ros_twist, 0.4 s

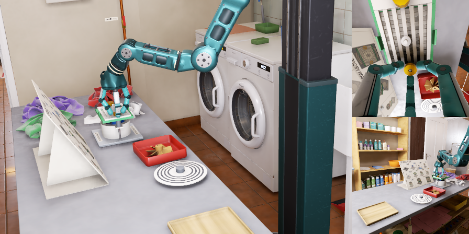R 539 -173 944, 1 -1 -100, -88 48 -1, 33, tips 0 -25 153, 21 12 152, -22 13 152. Base. Camera 625 1483 1514, -17 -92 -35, -98 20 -7

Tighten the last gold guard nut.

twist: {linear: {x: 0.001, y: 0.000, z: 0.000}, angular: {x: 0.00, y: 0.00, z: 0.00}}
gripper: {position: 0.023}
thumb: {thumb_x: 0.000, thumb_y: 0.013, thumb_z: 0.000}
index: {index_x: -0.011, index_y: -0.006, index_z: 0.000}
middle: {middle_x: 0.013, middle_y: -0.007, middle_z: 0.001}
cmd_vel: {linear: {x: 0.000, y: 0.000}, angular: {z: 0.000}}
